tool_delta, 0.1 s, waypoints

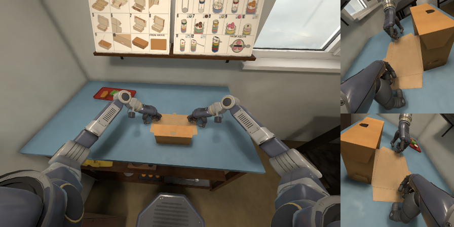R 153 561 411, -10 99 -9, -89 -5 45, 19, tips 17 23 107, 17 71 107, 6 43 75, -10 41 66, -21 39 59. L -106 561 430, 8 99 -10, -95 5 -31, 19, tips 17 -23 106, 17 -71 107, 6 -44 74, -10 -40 66, -21 -39 60. Base. Head 4 48. Camera 573, 0 74 67, 100 0 0

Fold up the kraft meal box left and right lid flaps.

R496503508501493475499t500500500i500500500m500500500l500500499 L496495508500493525501t500500500i500500500m500501501r499500499l500499499 B501500500 E498500
